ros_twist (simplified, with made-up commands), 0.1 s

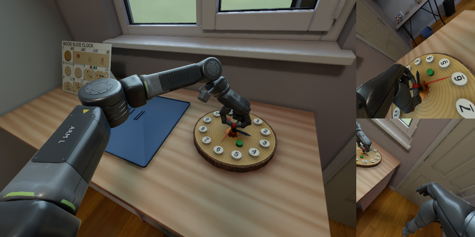R 297 -380 362, 1 0 -100, 100 0 1, 96, tips 15 -12 123, 21 106 124, 4 106 125, -13 107 122, -28 104 102. L 614 98 58, 1 -1 -100, -10 100 -1, 3, tips 17 -33 106, 18 -59 107, 7 -45 63, -10 -43 56, -22 -42 51. Base. Head 29 30. Camera 169 42 468, 64 41 -64, 47 -88 -9

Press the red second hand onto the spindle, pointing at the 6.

right_twist: {linear: {x: 0.009, y: 0.002, z: -0.002}, angular: {x: 0.00, y: 0.00, z: 0.00}}
right_gripper: {position: 0.096}
right_thumb: {thumb_x: 0.000, thumb_y: 0.000, thumb_z: 0.000}
right_index: {index_x: 0.000, index_y: 0.000, index_z: 0.000}
right_middle: {middle_x: 0.000, middle_y: 0.000, middle_z: 0.000}
right_ring: {ring_x: 0.000, ring_y: 0.000, ring_z: 0.000}
right_little: {little_x: 0.000, little_y: 0.000, little_z: 0.000}
left_twist: {linear: {x: 0.006, y: 0.003, z: 0.035}, angular: {x: 0.00, y: 0.00, z: 0.00}}
left_gripper: {position: 0.003}
left_thumb: {thumb_x: 0.000, thumb_y: 0.010, thumb_z: -0.010}
left_index: {index_x: 0.000, index_y: -0.021, index_z: 0.000}
left_middle: {middle_x: 0.000, middle_y: 0.000, middle_z: 0.000}
left_ring: {ring_x: 0.000, ring_y: 0.000, ring_z: 0.000}
left_little: {little_x: 0.000, little_y: 0.000, little_z: 0.000}
cmd_vel: {linear: {x: 0.000, y: 0.000}, angular: {z: 0.00}}
head: {pan: 0.00, tilt: 0.00}
